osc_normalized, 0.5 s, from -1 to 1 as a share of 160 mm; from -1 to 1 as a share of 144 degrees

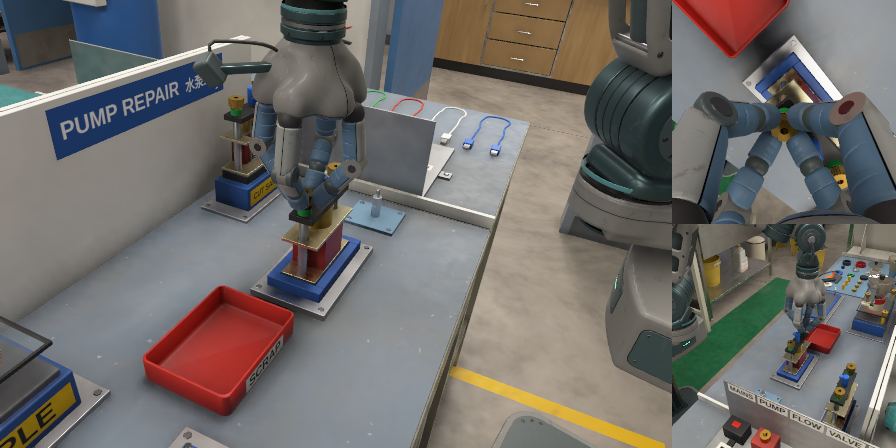R 486 318 144, 0 0 -100, 28 -96 0, 14, tips 0 -17 157, 17 0 157, 0 17 157, -16 0 157. Camera 187 699 408, 47 -70 -54, -80 -60 7

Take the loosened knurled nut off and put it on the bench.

[-0.003, 0.000, 0.000, 0.002, 0.001, 0.447, 1.00, 0.000, 0.017, -0.008, -0.022, 0.000, -0.015, 0.000, -0.019, -0.013, 0.025, 0.000, -0.016]
